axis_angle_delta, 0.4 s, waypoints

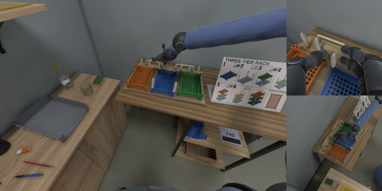R 982 -181 153, 81 5 -58, 7 -100 0, 30, tips 0 -27 177, 15 25 178, -15 25 178. Base. Camera 138 -10 629, 69 -3 -72, -5 -100 0

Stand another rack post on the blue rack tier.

position: -0.3 -6.7 3.1; rotation: 0.01 0.00 -1.00 9.1; thumb: 0.0 0.0 0.0; index: 0.0 -0.1 0.0; middle: 0.0 0.0 0.0
base: 0.0 0.0 0.0
